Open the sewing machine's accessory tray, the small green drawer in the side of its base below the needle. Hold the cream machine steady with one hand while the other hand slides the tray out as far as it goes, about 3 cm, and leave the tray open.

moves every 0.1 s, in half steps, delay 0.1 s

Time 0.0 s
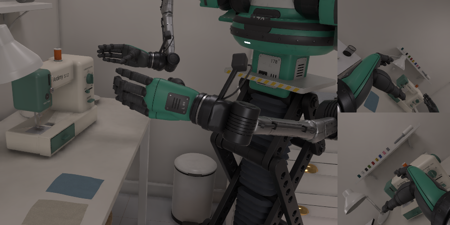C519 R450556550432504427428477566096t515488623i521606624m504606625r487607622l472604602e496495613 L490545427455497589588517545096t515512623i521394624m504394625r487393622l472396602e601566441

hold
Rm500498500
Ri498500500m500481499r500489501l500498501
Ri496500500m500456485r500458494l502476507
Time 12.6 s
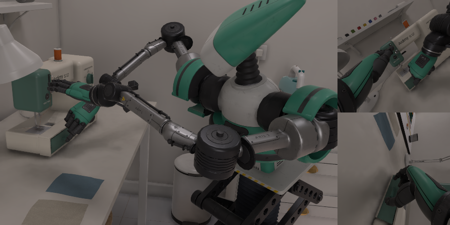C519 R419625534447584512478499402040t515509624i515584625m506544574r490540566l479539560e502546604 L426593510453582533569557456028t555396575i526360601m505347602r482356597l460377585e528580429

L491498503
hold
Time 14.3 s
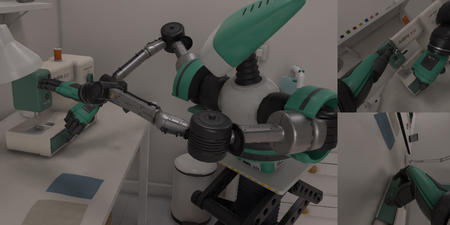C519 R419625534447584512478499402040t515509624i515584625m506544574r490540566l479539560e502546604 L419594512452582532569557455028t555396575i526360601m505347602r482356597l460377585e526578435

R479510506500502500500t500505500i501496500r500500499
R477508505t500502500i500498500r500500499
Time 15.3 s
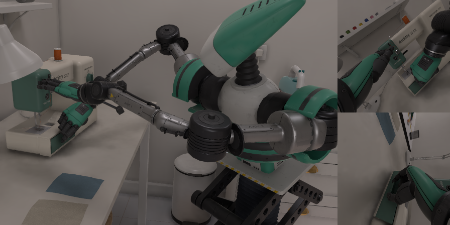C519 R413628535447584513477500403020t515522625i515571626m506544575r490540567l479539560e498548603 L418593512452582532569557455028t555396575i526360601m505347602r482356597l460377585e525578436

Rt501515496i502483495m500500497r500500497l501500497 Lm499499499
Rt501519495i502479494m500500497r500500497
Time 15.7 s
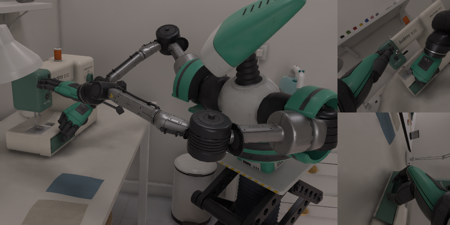C519 R413628535447584513477500403018t515524624i515569625m506544572r490540563l479539557e498548603 L418593512452582532568558455028t555396575i526360601m505347603r482356597l460377585e525578436

R506498500i503479494m500500497r500500497
R511498497m500500497r500500497l500500498 L499500502m498498498
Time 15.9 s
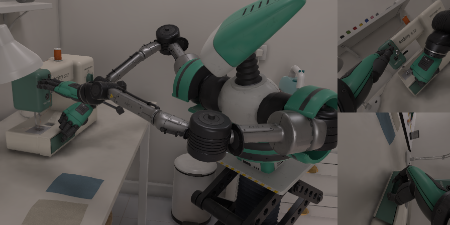C519 R413628535447584513477500403018t515524624i515569625m506544570r490540561l479540555e498548603 L418593512452582532568558455028t555396575i526360601m505347603r482356597l460377585e525578436

R513498498m500500497r500500497l500500498
R513498498
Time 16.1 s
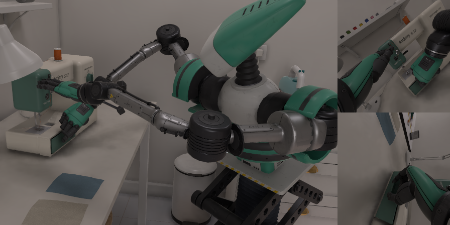C519 R415628535447584513477500403018t515523624i515569625m506544568r490540560l479540554e499547603 L418593512452582532568558455028t555396575i526360601m505347603r482356597l460377585e525578436

R513498498m500500497r500501498l500501498 Lm498498497
R513498498
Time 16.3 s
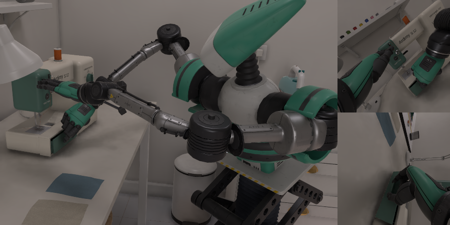C519 R416628534447584513477500403018t515523624i515569625m506544566r490540558l479540553e499547603 L418593512452582532568558455028t555396575i526360601m505347603r482356597l460377585e525578436

R513498500
R513498498m500501498r500501499l500501499 L502500501
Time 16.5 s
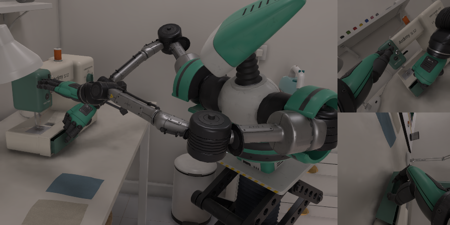C519 R417628534447584513477500403018t515524624i515569625m506544565r490541558l479541552e500547604 L418593512452581532568558455028t555396575i526360601m505347602r482356597l460377585e525578436

R511498497
R511498497 L500498500m498498498
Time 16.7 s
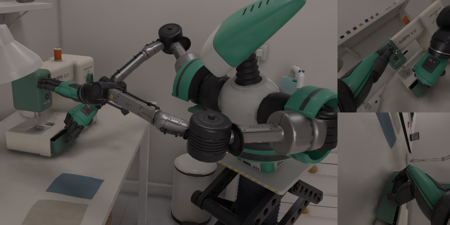C519 R418628534447584513477500403018t515524624i515569625m506544564r490541557l478541551e501547604 L418594512452582532568558455028t555396575i526360601m504346601r482356597l460377585e525578436

R513498498i503480494r499501499 L497498501
R513498498
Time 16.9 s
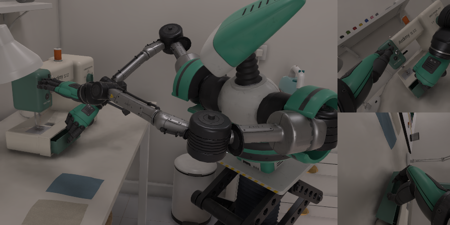C519 R419628534447584513477500403018t515523624i515569625m506545563r490542557l478542551e501547604 L418593512452582532568558455028t555396575i526360601m504346602r482356597l460377585e525578436

R511498499 L500500500
R507498498
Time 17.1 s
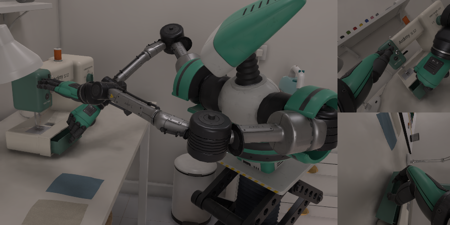C519 R421628533447584513477500403018t515524624i515569625m506545563r490542556l478542551e502547604 L418593512452581532568558455028t555396575i526360601m504347602r482356597l460377585e525578436

R507498498
R507498498
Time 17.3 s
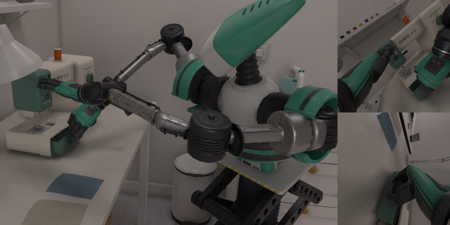C519 R421628533447584513477500403018t515523624i515569625m506545563r490542556l478542551e502547605 L418593512452582532568558455029t555396575i526360601m504346601r482356597l460377585e525578436

R509498499
hold
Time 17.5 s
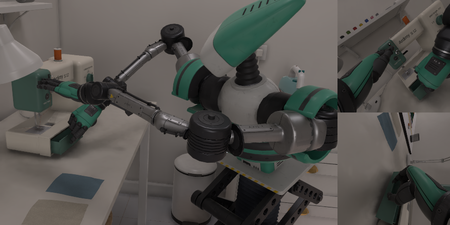C519 R421628533447584513477500403018t514523624i514569625m506545563r490542556l478542551e502547605 L418593512452582532568558455029t555396575i526360601m504346601r482356597l460377585e525578436

R500498500
hold
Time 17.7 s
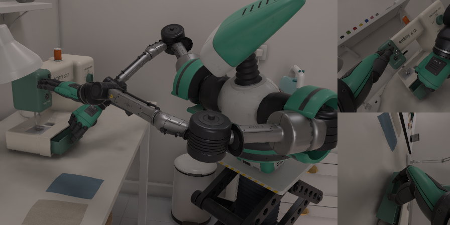C519 R421628533447584513477500403018t514523624i514569625m506545563r490542556l478542551e502547605 L418594512451581532568558455029t555396575i526360601m504346601r482356597l460377585e525578436

hold
Lm499499498
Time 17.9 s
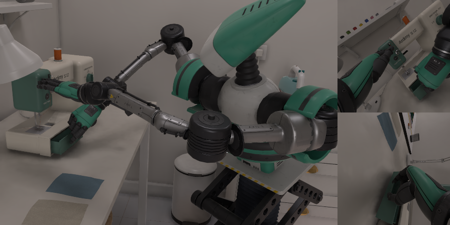C519 R421628533447584513477500403018t514523624i514569625m506545563r490542556l478542551e502547604 L418594512452582532568558455029t555396575i526360601m504346601r482356597l460377585e525578436

hold
R502498501 Lm499500499
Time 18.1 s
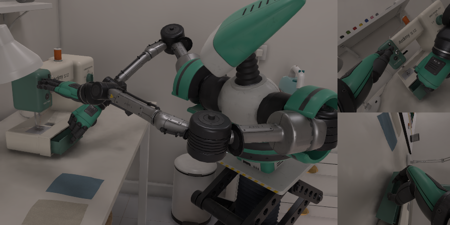C519 R421628533447584513477500403018t514523624i514569625m506545563r490542556l478542551e502547604 L418594512452582532568558455029t555396575i526360601m504346601r482356597l460377585e525578436

Rt501509499i502490498 Lm499500500
R504498499t500499500i500499500 L502498501e501490498
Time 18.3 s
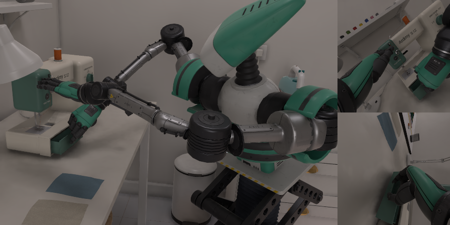C519 R421628533447584513477500403019t514523624i514569625m506545563r490542556l478542551e502547604 L418593512452582532568558455029t555396575i526360601m504346600r482356597l460377585e525578436

R506498500i500501500 L504500499m499499500e501486496
R509498499t500499500i500502500 L506500500m499501501e502484492
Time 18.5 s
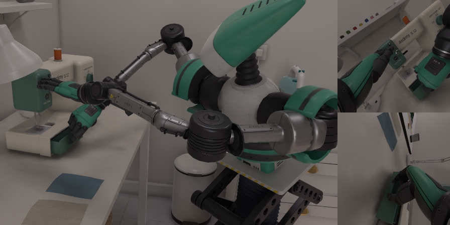C519 R422628533447584513477500403021t514522624i514570626m506545563r490542556l478542551e502547605 L418594512452582532568558455029t555396575i526359601m504346600r482356597l460377585e525577435

R513494498t500499500i500502500 L515498499m500501501e505480485
R523492495t500497500i500502500 L527496494m501501501e509474471
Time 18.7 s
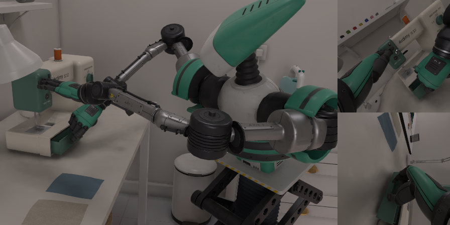C519 R423628533447584513477500403022t514521624i514571626m506545563r490542556l478542551e503547605 L419594512452582532568558455029t555396575i526359601m503346601r482356597l460377585e526575434

R525478493t500492500i500508500m500499504r500500503l501498502 L544490487m501500500e519474454
R523464495t501488500i501512500m500498507r500499504l501497503 L562484484e525484443
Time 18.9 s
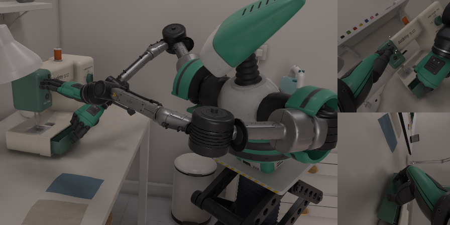C519 R425627532447584513477500403024t514520624i514573626m506545563r490542556l478542551e506546605 L422593511452582532568558455029t555396575i526359601m504346601r482356597l460377585e528572430

R523452495t501491500m500498508r501497505l500499504 L571474481e530490438
R525446493m500500506r500499505l500499503 L574468480e534474441
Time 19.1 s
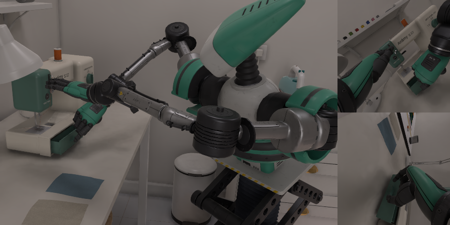C519 R427622532447584513477500403035t514512624i515581626m506543568r490541559l479539553e509542604 L429591509452582532568558455028t555396575i526359601m504346602r482356597l460377585e531571423

R525450495m500501504r500500504e539490502 L564470483e532464452
R518464497m500501503r500501503l500500502e530510510 L550474489e526470466
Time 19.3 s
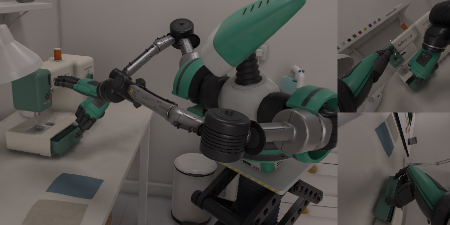C519 R430617531447584513477500403039t515510624i515584626m506543572r490540562l478539555e514541604 L437588507451581532568558456028t555396575i526359601m504346602r482356597l460377585e534568418

R509478499r500500502e518514510 L530484493
Rr500500502l501500502 L512494495
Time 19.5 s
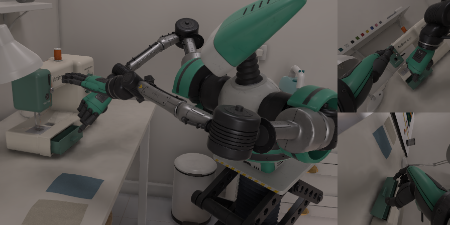C519 R432613531447584513477500403039t515509624i515584626m506544574r490541564l478539556e516542605 L441585506451581532568558455028t555396575i526359601m504346602r482356597l460377585e536567415

R501498498l501500502 L503498499
hold
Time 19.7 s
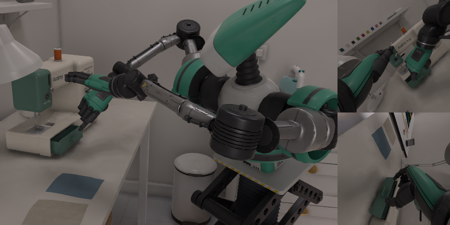C519 R432613531447584513477500403040t515509624i515584626m506544574r490540565l479539558e516542605 L442585506452582532568558455028t555396575i526359601m504346602r482356597l460377585e536566415

Rl500500502
hold
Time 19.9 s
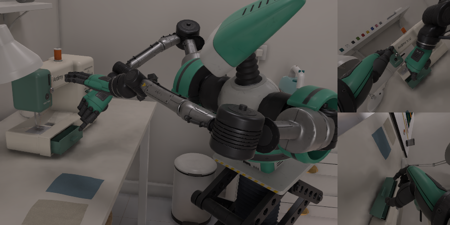C519 R432613531447584513477500403040t515509624i515584626m506544574r490541566l479539559e516542605 L442585506452582532568558455028t555396575i526359601m504346602r482356597l460377585e536566415

hold
hold
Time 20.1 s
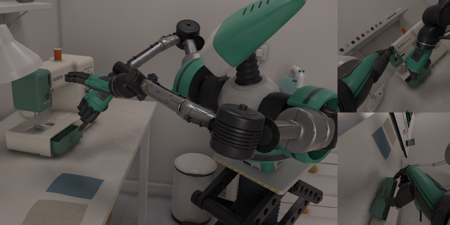C519 R432613531447584513477500403040t515509624i515584626m506544574r490541566l479539560e516542605 L442585506452582532568558455028t555396575i526359601m504346602r482356597l460377585e536566415

hold
hold
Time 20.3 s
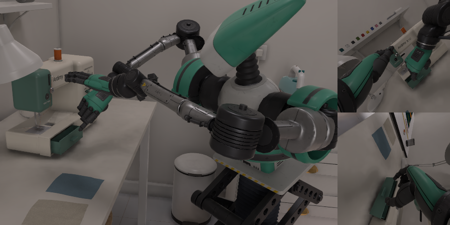C519 R432613531447584513477500403040t515509624i515584626m506544574r490541566l479539560e516542605 L442585506452582532568557455028t555396575i526359601m504346602r482356597l460377585e536566415

hold
hold
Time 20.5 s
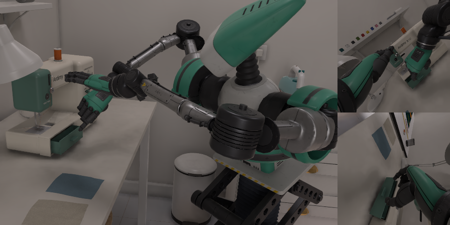C519 R432613531447584513477500403040t515509624i515584626m506544574r490541566l479539560e516542605 L442585506452582532568557455028t555396575i526359601m504346602r482356597l460377585e536566415

done
